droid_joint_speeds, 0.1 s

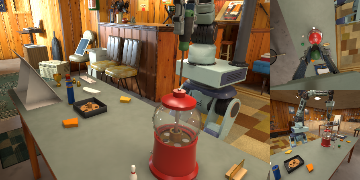R joints -24 21 12 73 -4 87 116, 459 276 455, 0 0 -100, -99 -16 0, 30. Torso joints 379. Base. Camera 864 665 486, -51 -78 -36, -84 55 0

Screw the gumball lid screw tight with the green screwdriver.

[0.22, -0.02, 0.31, 0.05, -0.08, -0.07, -2.01, 1.00, 0.000, 0.000, 0.000, 0.00]
